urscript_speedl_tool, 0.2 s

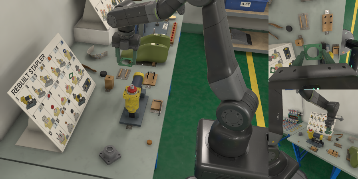R -30 704 1086, -1 100 0, 98 1 -21, 61. Base. Camera 1673, 0 62 78, 100 -1 0

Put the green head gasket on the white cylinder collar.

speedl(in_tool([-0.206, 0.073, -0.081, 0.00, 0.00, 0.00]), a=5)
rq_move(117)
set_base([0.000, 0.000, 0.00])
